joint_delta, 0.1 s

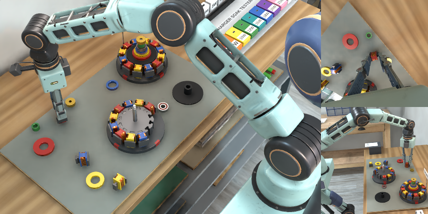R joints 0 55 27 64 -24 66 -37, 647 151 67, 0 0 -100, 90 -44 0, 30. Torso joints 307. Base. Camera -116 623 1106, 41 -49 -77, -77 -64 0

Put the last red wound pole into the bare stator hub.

R502497500507502492505470 B500500500
